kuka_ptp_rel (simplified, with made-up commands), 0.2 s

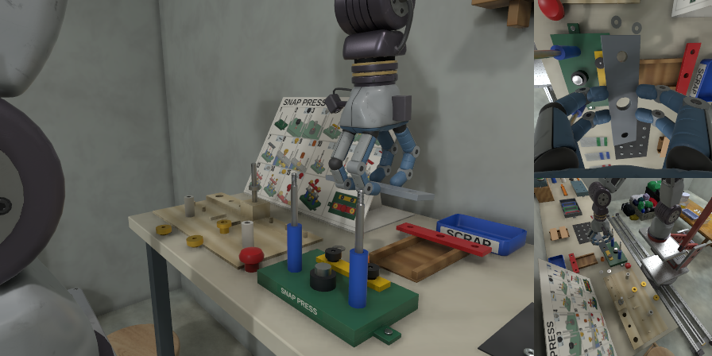R joints -3 16 119 0 41 3, 763 22 961, 7 0 -100, 100 0 7, 32, tips 18 -24 129, 18 24 131, -18 25 131, -18 -24 129. Torso joints 374. Camera 325 -316 1104, 57 79 -22, 81 -59 -2

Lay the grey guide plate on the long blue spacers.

PTP_REL {A1 -0.59, A2 -6.09, A3 4.28, A4 -0.30, A5 1.84, A6 0.78}
GRIP(17.7)
SET_thumb({thumb_x -0.1, thumb_y -0.8, thumb_z 1.2})
SET_ring({ring_x 0.0, ring_y -0.8, ring_z 1.2})
